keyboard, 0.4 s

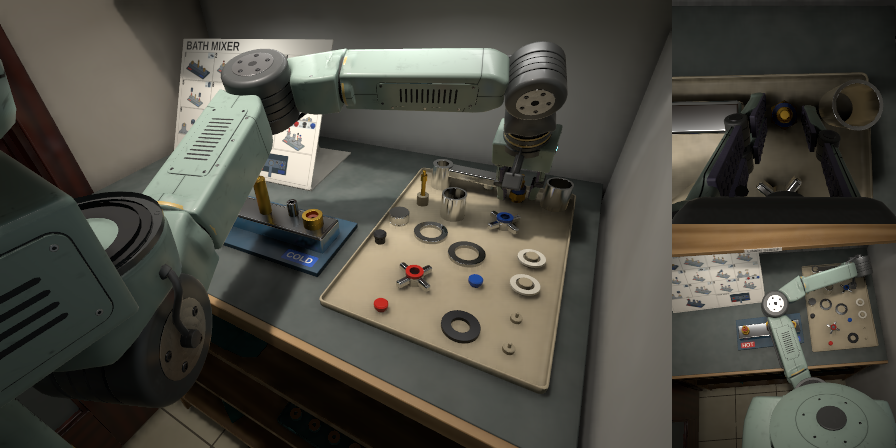R 297 368 573, 25 88 40, 85 0 -53, 35. Base. Camera 403, -5 59 81, 100 9 0

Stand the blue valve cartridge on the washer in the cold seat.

> x18
